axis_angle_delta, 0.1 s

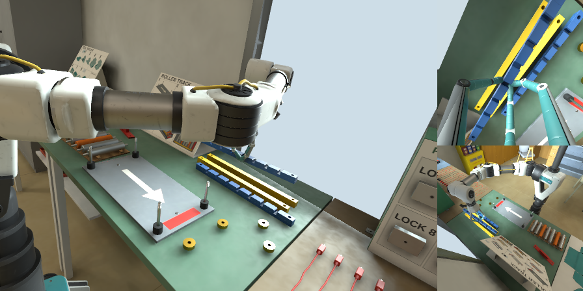R 676 -189 94, 1 -1 -100, -98 -22 -1, 9, tips 0 -24 198, 3 3 199, -3 3 199. Base. Camera 78 -716 453, 62 68 -38, 77 -62 16

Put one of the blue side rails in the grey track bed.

position: -6.3 2.3 1.7; rotation: 0.12 0.48 -0.87 1.1; gripper: 4.4; thumb: 0.0 3.1 -1.1; index: -3.7 -2.2 -2.5; middle: 3.8 -2.3 -2.5
base: 0.0 0.0 0.0
